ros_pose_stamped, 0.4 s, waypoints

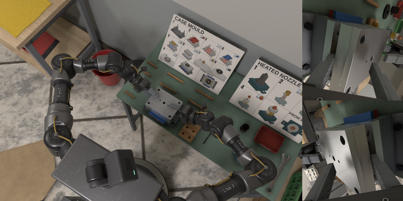R 503 -42 108, 7 81 -58, -5 -58 -82, 61. L 515 92 107, -7 -81 -58, -4 -58 81, 61. Base. Camera 82 -179 1347, 30 20 -93, 51 -86 -2
right_pose: {position: {x: 0.5035, y: -0.0425, z: 0.1077}, orientation: {x: -0.888, y: 0.038, z: -0.017, w: 0.459}}
right_gripper: {position: 0.0607}
left_pose: {position: {x: 0.5147, y: 0.0918, z: 0.1068}, orientation: {x: 0.889, y: -0.036, z: -0.021, w: 0.457}}
left_gripper: {position: 0.0606}
base: {forward: 0.0000, left: 0.0000, turn_left: 0.000}

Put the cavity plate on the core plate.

right_pose: {position: {x: 0.5031, y: -0.0478, z: 0.1033}, orientation: {x: -0.886, y: 0.037, z: -0.019, w: 0.462}}
right_gripper: {position: 0.0599}
left_pose: {position: {x: 0.5144, y: 0.0959, z: 0.1036}, orientation: {x: 0.887, y: -0.037, z: -0.019, w: 0.460}}
left_gripper: {position: 0.0599}
